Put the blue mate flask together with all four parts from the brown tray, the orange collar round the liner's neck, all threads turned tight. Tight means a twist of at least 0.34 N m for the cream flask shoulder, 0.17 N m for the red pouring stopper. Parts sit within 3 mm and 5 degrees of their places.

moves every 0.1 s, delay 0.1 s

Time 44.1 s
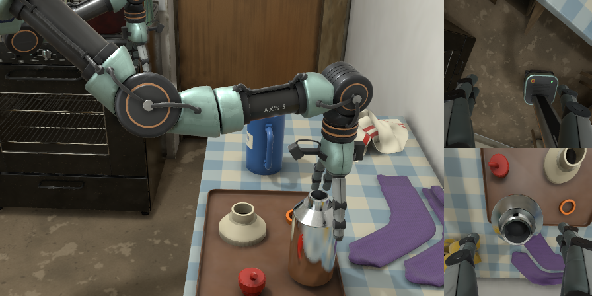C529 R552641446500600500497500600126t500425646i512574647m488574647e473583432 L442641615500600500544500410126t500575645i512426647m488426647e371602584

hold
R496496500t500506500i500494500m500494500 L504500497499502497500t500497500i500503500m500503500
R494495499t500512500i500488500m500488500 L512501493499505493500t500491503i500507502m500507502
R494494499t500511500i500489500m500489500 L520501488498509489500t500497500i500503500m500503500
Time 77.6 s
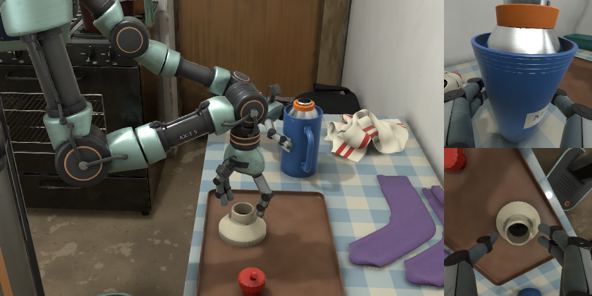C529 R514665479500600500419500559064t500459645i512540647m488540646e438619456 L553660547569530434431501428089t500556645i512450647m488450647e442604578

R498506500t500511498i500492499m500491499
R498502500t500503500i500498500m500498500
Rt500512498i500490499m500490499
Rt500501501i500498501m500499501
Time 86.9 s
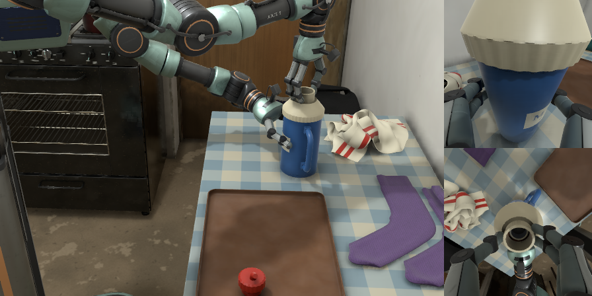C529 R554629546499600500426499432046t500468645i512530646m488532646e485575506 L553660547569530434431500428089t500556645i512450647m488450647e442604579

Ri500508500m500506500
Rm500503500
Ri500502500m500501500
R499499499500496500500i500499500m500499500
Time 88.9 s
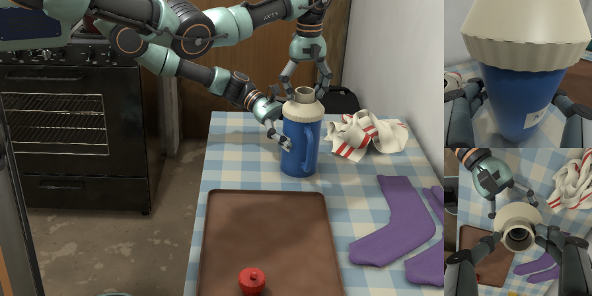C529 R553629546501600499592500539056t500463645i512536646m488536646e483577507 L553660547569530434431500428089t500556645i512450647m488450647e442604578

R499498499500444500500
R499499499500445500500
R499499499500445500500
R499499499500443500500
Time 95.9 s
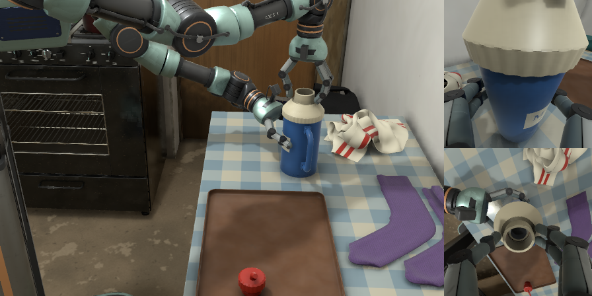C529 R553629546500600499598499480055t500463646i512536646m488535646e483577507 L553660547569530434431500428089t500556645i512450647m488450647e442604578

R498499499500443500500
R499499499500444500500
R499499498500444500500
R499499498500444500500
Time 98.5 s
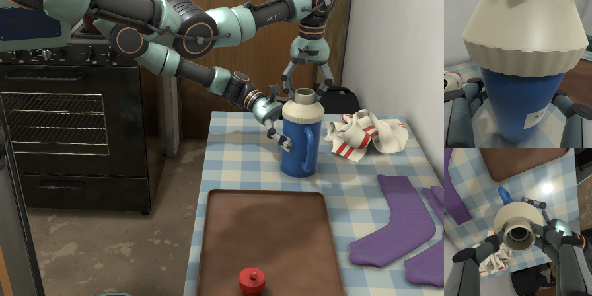C529 R554629546499600501406499533039t500472645i512529646m488529646e484576506 L553660547569530434431500428089t500556645i512450647m488450647e442604578

R498499499500522499500
R498499499500543500500
R498499499500554500500
R498499499500557500500
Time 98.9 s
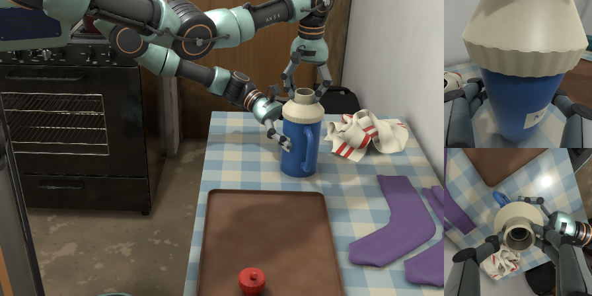C529 R554629546500600501426499567039t500472645i512528646m488528646e484577506 L553660547569530434431500428089t500556645i512450647m488450647e442604578

R498499499500556499500
R498499499500556499500
R498499499500556500500
R498499500500557500500
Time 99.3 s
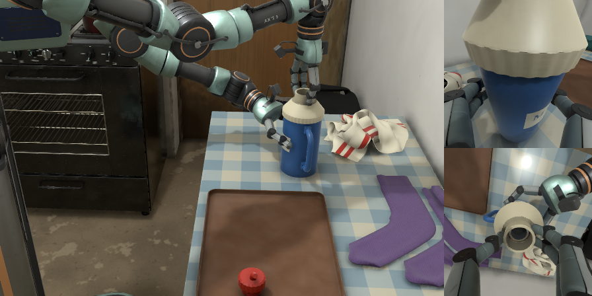C529 R553630545501600501496499600039t500472645i512528646m488528646e483578506 L553660547569530434431500428089t500556645i512450647m488450647e442604578

R498499500499556500500
R498499500499557500500
R498499500500555500500
R498499500500556500500
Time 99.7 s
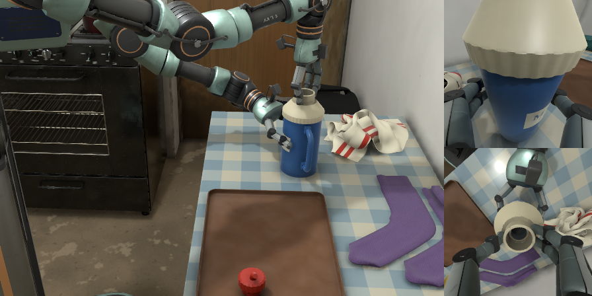C529 R553630546501600500570500572039t500472645i512528646m488528646e483578507 L553660547569530434431500428089t500556645i512450647m488450647e442604579

R498499500500555500500
R498499500500556500500
R499499500500557500500
R499499500499556500500
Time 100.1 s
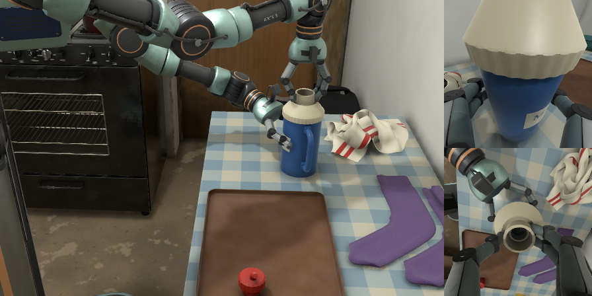C529 R553630546501600499600499502039t500472645i512528646m488528646e483577507 L553660547569530434431500428089t500556645i512450647m488450647e442604578

R499499500500557500500
R499499500500555500500
R499499499500556500500
R499499499500555500500
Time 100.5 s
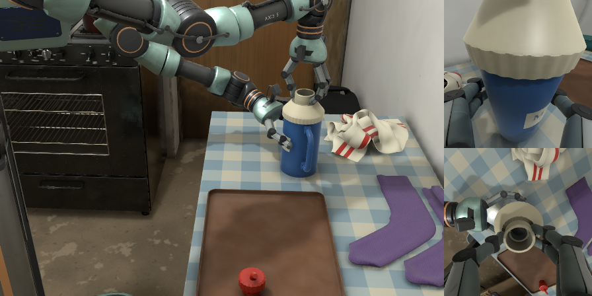C529 R553630546500600498571499430039t500472645i512528646m488528646e484575507 L553660547569530434431500428089t500555645i512450647m488450647e442604578

R499499499500557500500
R499499499500556500500
R499499499500549500500
R499499499500541500500
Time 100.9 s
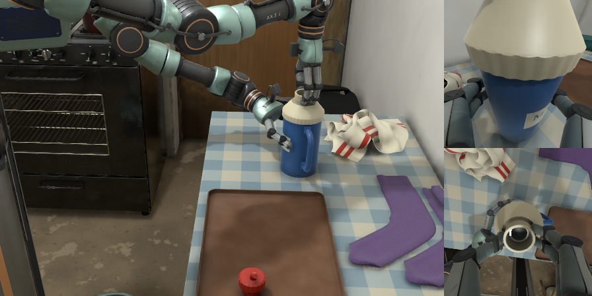C529 R553630546499600499500499400039t500472645i512528646m488528646e485574507 L553660547569530434431500428089t500556645i512450647m488450647e442604578

R499499499500532500500
R499499499501526500500 Lt500469498i500524498m500525498
R498499498501522500500
R498499498500520500500
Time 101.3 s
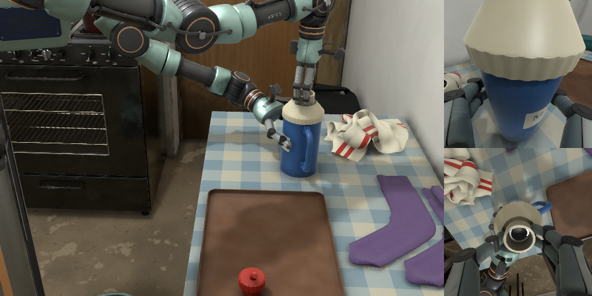C529 R553630546498600500459499409039t500473645i512528646m488529646e485575506 L553660547568530433430500429089t500555645i512450647m488450647e443604579

R498499499500513500500 Lt500468498i500525498m500526498
hold
Lt500467497i500526497m500527497
Lt500466497i500527497m500528497
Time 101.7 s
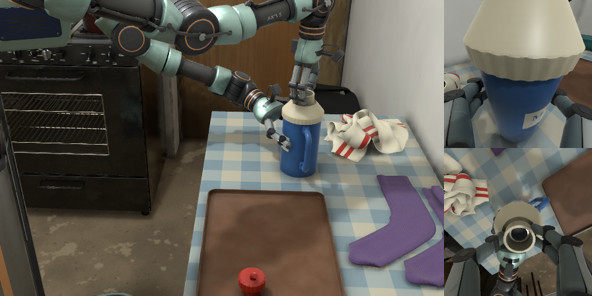C529 R553630546498600500448499415039t500472645i512528646m488529646e485575506 L553660547567530432429500430089t500555645i512450647m488449647e443604579

Rt500524491i500481494m500480494
Rt500509498i500493499m500493499
Rt500499500i500501500m500501500
Rt500498500i500502500m500502500
R498499499t500497500i500503500m500503500
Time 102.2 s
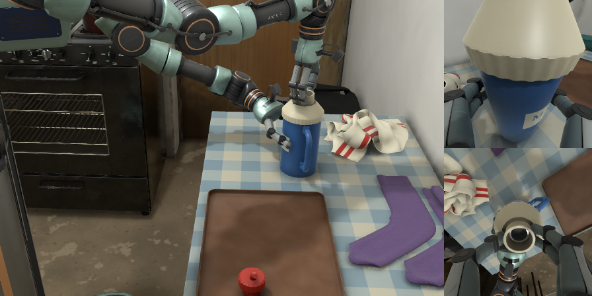C529 R554630546498600500447499415044t500470645i512530646m488531646e485575506 L553660547568530433430500429088t500555645i512450647m488449647e443604579

Rt500497500i500504500m500503500
Rt500495500i500505500m500503500 Lt500467497
Rt500495500i500503500
Rt500497500
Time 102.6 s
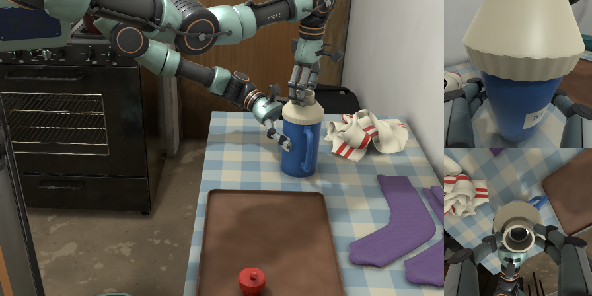C529 R553630546498600500446499416052t500465645i512534646m488534646e485575506 L553660547569530434431500428088t500555645i512450647m488449647e442604579

Rm500501500 Lt500468498i500526498m500527498
R499497499t500496500i500504500m500505500
R499489498500499500500t500493500i500508500m500508500
R499480495500494500500
R502477479500478499500
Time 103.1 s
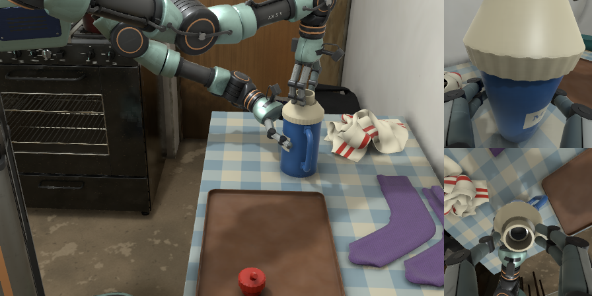C529 R554628546498600500447499415062t500460645i512539646m488539646e485574506 L553660547569530434431500428089t500555645i512450647m488449647e442604578

R506480461500461499500
R507490448500452500500
R507500445500450501500
R504510445500450500500
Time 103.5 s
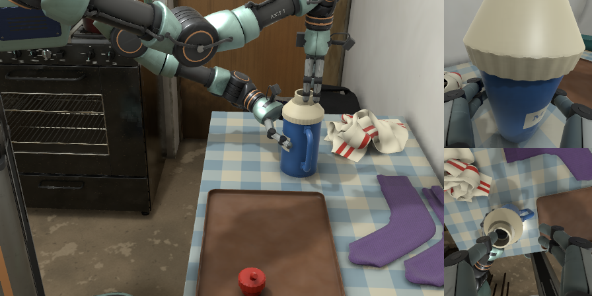C529 R556622530499600500498500400068t500457645i512542646m488542646e485583498 L553660547569530434431501428089t500555645i512450647m488449647e442604578

R502515445500448500500
R497520447499449500500
R493524447499448500500
R486528450500447500500
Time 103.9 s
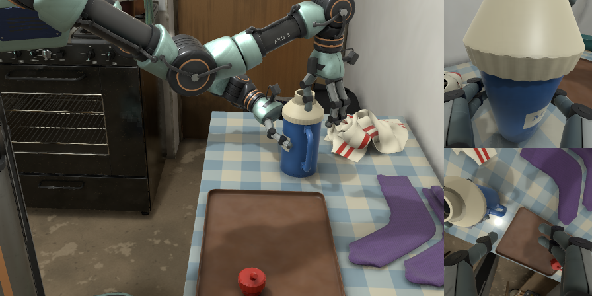C529 R556629508500600499565499424068t500457645i512542646m488542646e482594484 L553660547569530434431500428089t500555645i512450647m488449647e442604578

R481528452500447500500
R476527455500448500500
R472526455500447501500
R470522456500448501500
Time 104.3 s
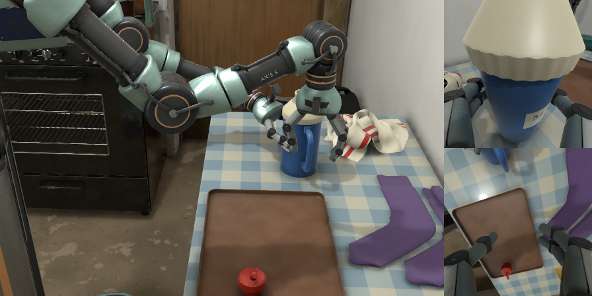C529 R548640488501600499599499489068t500457645i512542646m488542646e472606468 L553660547569530434431501428089t500555645i512450647m488449647e442604579

R468520454500447500500
R468517453500447500500
R468514453500449501500
R468512451499448501500
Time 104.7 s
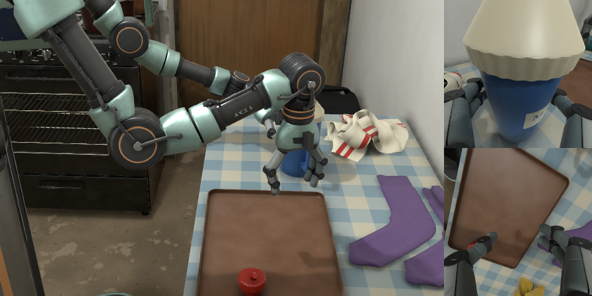C529 R536648469501600500580499560068t500457645i512542646m488542646e459611447 L553660547569530434431501428089t500555645i512450647m488449647e442604579

R469510451500448500500
R471509451500448500500
R473508451500450501500
R476508455500454501500
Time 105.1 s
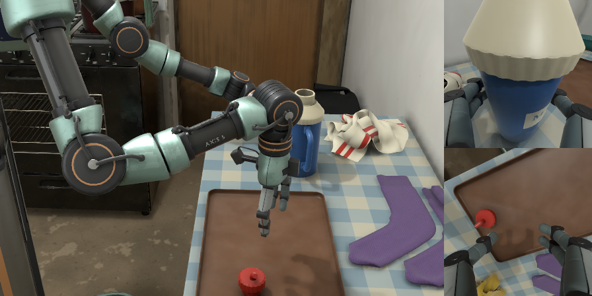C529 R523653449501600500518500598068t500457645i512542646m488542646e447604420 L553660547569530434431501428089t500555645i512450647m488449647e442604579

R480508462500461500500
R486510475500473500500
R493510488500486500500
R497508496500494500500
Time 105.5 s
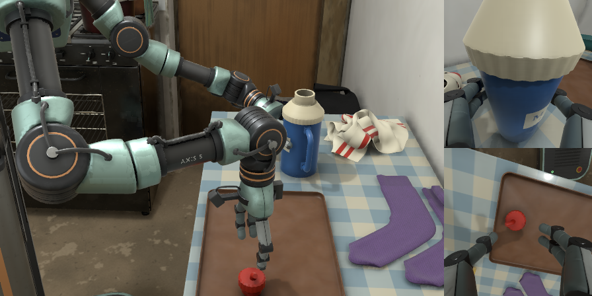C529 R517657435500600500472500596068t500457645i512542646m488542646e442595408 L553660547569530434431501428089t500555645i512450647m488449647e442604579

hold
hold
hold
R499499501
R499500501
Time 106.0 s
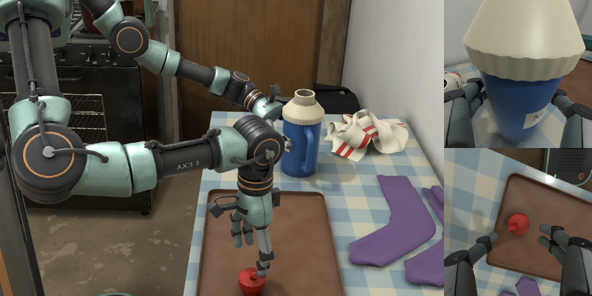C529 R516659434500600500467500594068t500457645i512542646m488542646e441595408 L553660547569530434431501428089t500555645i512450647m488449647e442604579

R499507500
R499516500
R499525500
R499529500t500504500i500497500m500497500
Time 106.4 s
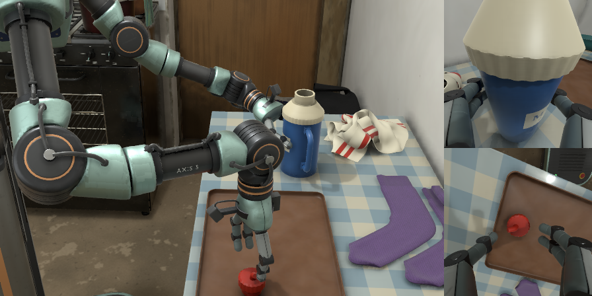C529 R516664434500600500467500595068t500457645i512542646m488542646e440599411 L553660547569530434431501428089t500555645i512450647m488449647e442604579

R499525500
R499518500t500514498i500489499m500489499
R499509501t500502500i500498500m500498500
Rt500513498i500489499m500489499
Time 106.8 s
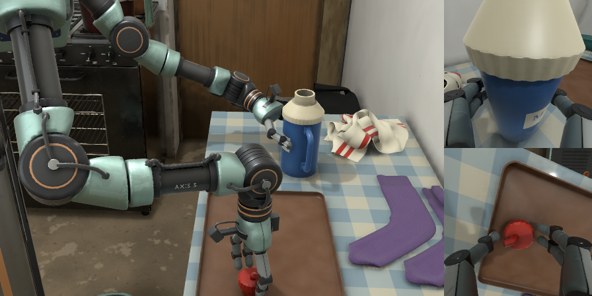C529 R516674434500600500467500595053t500466644i512536646m488536646e439603416 L553660547569530434431501428089t500555645i512450647m488449647e442604579

Rt500495501i500502501m500502501
Rt500501501i500498501m500498501
Rt500503500i500498500m500497500
Rt500519496i500486497m500486497
